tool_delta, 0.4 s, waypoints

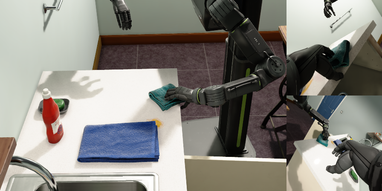R -108 878 1651, 7 98 -19, 34 -21 -92, 41, tips 13 13 105, 18 66 105, 3 66 105, -11 66 102, -23 67 92. L 92 1076 1353, -42 87 27, 74 50 -45, 58, tips 13 -6 104, 18 -76 105, 3 -76 105, -10 -76 102, -23 -76 91. Camera 1990, -2 61 79, 100 4 0

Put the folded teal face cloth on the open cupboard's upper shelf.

R500500500500500500501t500500500i500500500m500500500r500500500l500500500 L506504499511500500484t500491500i500509500m500508500r500508500l500508500
